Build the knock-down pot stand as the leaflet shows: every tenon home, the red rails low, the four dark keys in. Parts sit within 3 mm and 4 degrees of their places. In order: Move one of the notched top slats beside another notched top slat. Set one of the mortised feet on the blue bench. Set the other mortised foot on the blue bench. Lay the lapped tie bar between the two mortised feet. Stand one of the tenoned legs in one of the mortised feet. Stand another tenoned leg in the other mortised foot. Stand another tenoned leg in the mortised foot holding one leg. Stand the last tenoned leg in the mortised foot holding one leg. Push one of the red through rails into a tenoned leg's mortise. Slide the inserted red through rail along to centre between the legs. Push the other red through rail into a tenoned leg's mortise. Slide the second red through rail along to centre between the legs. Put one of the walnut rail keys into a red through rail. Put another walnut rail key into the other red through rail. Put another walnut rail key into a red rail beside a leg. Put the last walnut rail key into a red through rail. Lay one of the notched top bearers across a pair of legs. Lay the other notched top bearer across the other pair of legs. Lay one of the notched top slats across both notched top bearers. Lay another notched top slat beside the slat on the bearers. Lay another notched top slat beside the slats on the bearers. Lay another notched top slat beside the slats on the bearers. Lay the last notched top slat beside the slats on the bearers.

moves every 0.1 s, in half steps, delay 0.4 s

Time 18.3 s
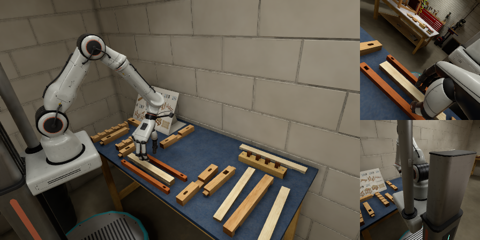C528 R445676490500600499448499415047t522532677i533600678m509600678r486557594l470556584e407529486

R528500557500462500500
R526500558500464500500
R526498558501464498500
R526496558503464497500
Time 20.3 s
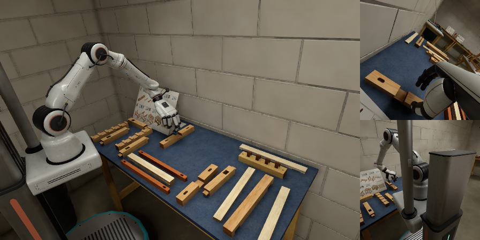C528 R473674550500600499568500427046t522532677i533600678m509600678r486557594l470556584e399541509

hold
hold
hold
R499502496m500501500
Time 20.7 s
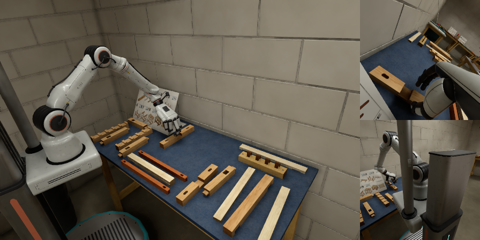C528 R473680551500600500570500428046t522532677i533600678m509600678r486557594l470556584e401545512

R499518496t499495500i500505500m500505500
R499536494
R499542496500502498500
R500538498t500499500
R500530498500500500500
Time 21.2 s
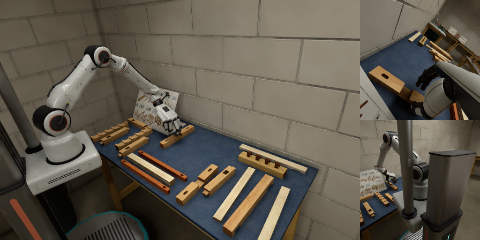C528 R473681551500600500569500428047t522532677i533600678m509600678r486557594l470556584e401544511

R499524496
hold
R500502498
hold
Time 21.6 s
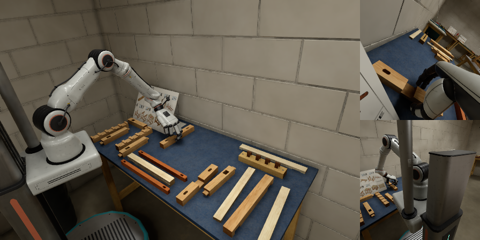C528 R473690550501600500569499428056t521528677i534605678m509605678r486557594l470556584e403550514

hold
R500500498
R500506498
R500508498
R500508498
R499498496t501500500
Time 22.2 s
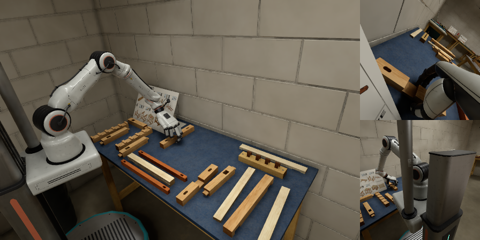C528 R473692550501600500569499428056t521528677i534605678m509605678r486557594l470556584e404552515

hold
hold
hold
hold
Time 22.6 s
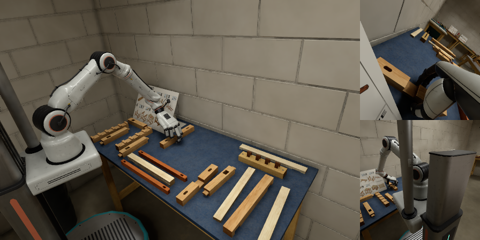C528 R473693550500600500569500428056t520528677i533605678m509605678r486557594l470556584e404553515

hold
Rt500506500i500494500m500494500
Rt500512500i500489500m500489500
Rt500512500i500488500m500488500
Rt500511500i500489500m500494500
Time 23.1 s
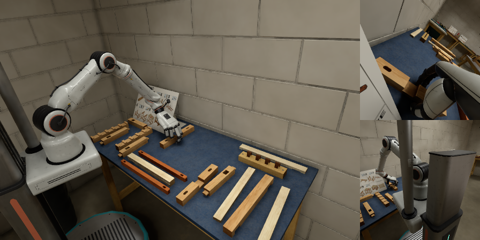C528 R473693550500600500569499428056t522528677i533605678m509605678r486557594l470556584e404552515

Rt500507498i500498499m500498498r500500499l500500499
Rt502521493i499492496m500492495r500500496l500500497
Rt503534487i498486494m499486493l501500496
Ri498484495m499485494r500500496l501501496
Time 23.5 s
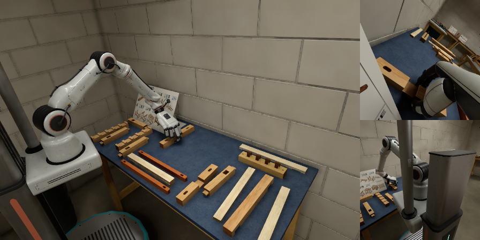C528 R473693550500600500569499428037t522537677i534595678m509595679r486557594l470556584e404552515

Rt503534488i497482495m499483494r500500496l501501496
Rt503533489r500500496
Rr500501496l500501497
Rr500501496l500501497
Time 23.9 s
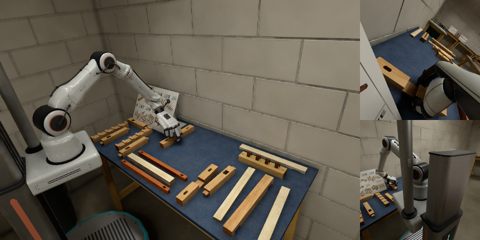C528 R473693550500600500569499428034t522540676i534595677m509595677r486557590l470556581e404552515

hold
R500484498r499501496l500501497
R500458498
R498442482
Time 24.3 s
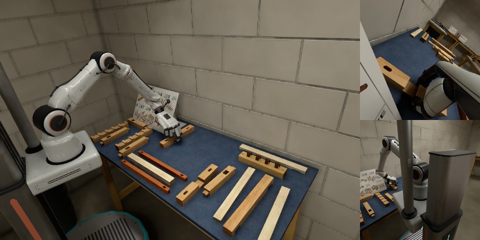C528 R473693550500600500569499428034t521539676i533594677m509594677r486557585l470557577e404553515

R499438451500498500500r500502498l500501499
R498452422500496500500
R499470410500494498500
R497490408500496498500
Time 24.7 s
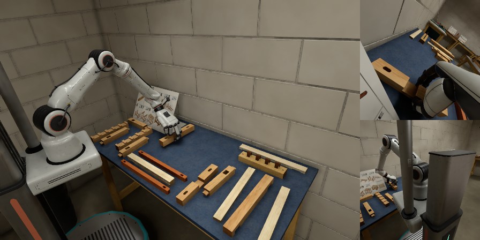C528 R473688550501600500569499428034t521539676i533594677m509594677r486558581l469559573e403550514

R498500414500496500500
R498510431500496500500
R498524447
R497534468
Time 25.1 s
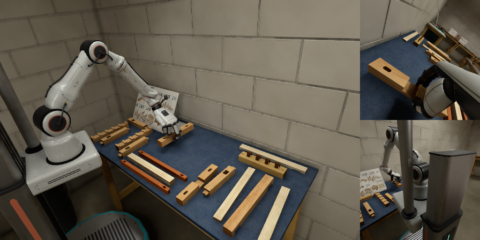C528 R473680533501600500572499430034t521539676i533594677m509594677r486560580l469560572e401538505

R497538486500500500500
R499528496
R500512498
hold
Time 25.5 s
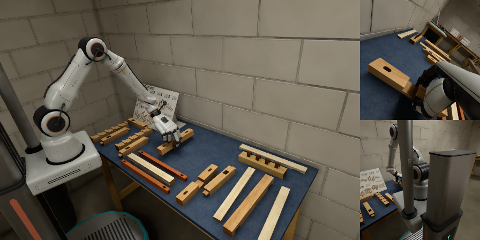C528 R473684520501600500573500432034t521539676i533594677m509594677r486560580l469560572e402534498

hold
hold
R500500498501500496500
R500506498503500495500
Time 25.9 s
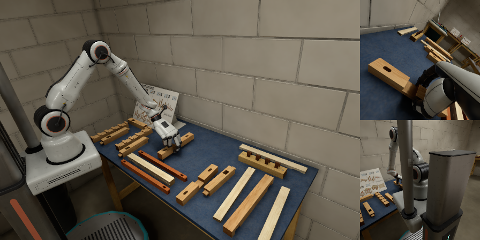C528 R473689519501600500573500432034t521539676i533594677m509594677r486560580l469560572e405537500

R498510499503498495500
R500508498
R500508498501500498500
R500508498
R498508499
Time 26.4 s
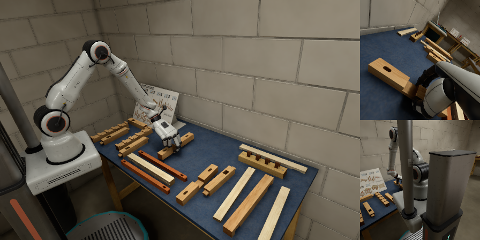C528 R473690519502600501573499432034t521539676i533594677m509594677r486560580l469560572e405538500

R500504498
R500496498
hold
hold
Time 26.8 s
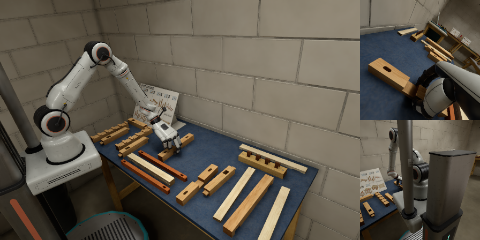C528 R473693519504600502574498432034t521539676i533594677m509594677r486560580l469560572e406539501

hold
hold
hold
R500498498t503529491i499485496m499486496r499501499
Rt501512497i499494498m500494498r500501500
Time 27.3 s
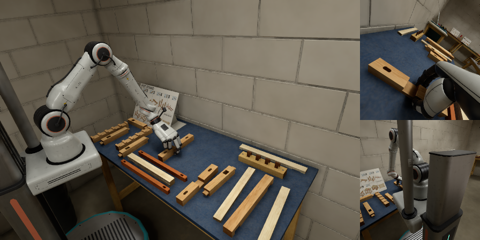C528 R473693519504600502574498432034t521539676i533594677m509594677r486560580l469560572e406539501

Rt500499500i499500500m501500500r500499500
Rt500499500i500501500m500501500r500499500
Rt500499500i500502500m500502500
R498500499t500499500i500502500m500502500
Rt500496500i500504500m500504500r500500501l500500501
Rt500492500i500506500m500506500r500499502l500500504
Rt500491500i500504500r500498508l501497507
